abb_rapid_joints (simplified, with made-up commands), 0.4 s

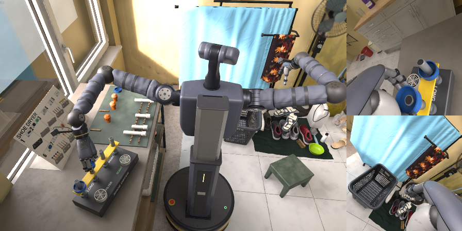R joints 36 117 -32 119 102 -50 16, 411 -459 262, 0 0 -100, 100 0 0, 96, tips 15 -12 123, 21 106 124, 4 106 125, -13 107 122, -28 104 102. L joints 136 72 48 99 -126 -55 41, -285 548 202, 0 -1 -100, 88 48 0, 47, tips 15 -16 124, 24 -78 125, 6 -79 125, -10 -43 56, -22 -42 51. Torso joints 649. Base. Camera -861 76 1113, 71 9 -70, 11 -99 -1
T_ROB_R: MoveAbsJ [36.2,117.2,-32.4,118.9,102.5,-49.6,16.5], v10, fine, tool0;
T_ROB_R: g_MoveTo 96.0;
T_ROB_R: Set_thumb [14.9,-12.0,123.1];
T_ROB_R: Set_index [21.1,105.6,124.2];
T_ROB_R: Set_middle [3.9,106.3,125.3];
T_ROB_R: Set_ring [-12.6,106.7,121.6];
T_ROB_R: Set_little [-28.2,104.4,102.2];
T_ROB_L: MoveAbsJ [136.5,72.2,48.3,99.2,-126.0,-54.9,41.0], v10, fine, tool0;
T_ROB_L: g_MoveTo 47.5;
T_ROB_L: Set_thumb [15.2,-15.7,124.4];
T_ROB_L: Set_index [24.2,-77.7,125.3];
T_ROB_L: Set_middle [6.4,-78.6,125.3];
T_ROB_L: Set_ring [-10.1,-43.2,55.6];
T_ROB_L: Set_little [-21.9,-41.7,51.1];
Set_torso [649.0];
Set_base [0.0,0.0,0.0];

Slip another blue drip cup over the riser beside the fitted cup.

T_ROB_R: MoveAbsJ [36.2,117.2,-32.4,119.0,102.5,-49.6,16.5], v10, fine, tool0;
T_ROB_L: MoveAbsJ [136.4,72.5,49.9,99.4,-126.0,-53.5,41.8], v30, fine, tool0;
T_ROB_L: g_MoveTo 32.5;
T_ROB_L: Set_thumb [18.1,-37.7,120.4];
T_ROB_L: Set_index [22.7,-67.1,123.6];
T_ROB_L: Set_middle [6.3,-66.9,122.1];
T_ROB_L: Set_ring [-10.2,-43.4,55.4];
T_ROB_L: Set_little [-21.5,-41.7,51.3];
Set_base [0.2,0.0,0.0];
